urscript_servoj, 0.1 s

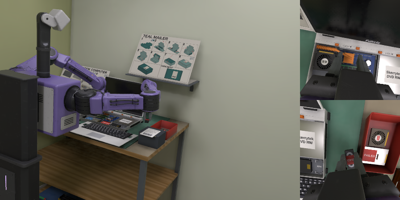R joints 101 63 79 96 -63 -91 41, 569 -331 910, 22 4 -98, 31 -95 3, 23. L joints 120 3 46 82 -68 -54 91, 627 7 894, 50 -1 -86, 1 -100 1, 41. Torso joints 682. Base. Camera -1002 -1055 1486, 88 40 -26, 44 -89 10
servoj([1.7584, 1.1031, 1.3817, 1.6692, -1.0974, -1.5929, 0.7217]) # right
rq_move(193) # right
servoj([2.0919, 0.0553, 0.8115, 1.4281, -1.1945, -0.9472, 1.5875]) # left
rq_move(145) # left
set_torso([0.682])
set_base([0.000, 0.000, 0.0000])

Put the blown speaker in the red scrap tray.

servoj([1.7842, 1.1119, 1.3506, 1.6675, -1.1478, -1.5562, 0.9660]) # right
rq_move(255) # right
set_base([0.000, 0.000, 0.0005])
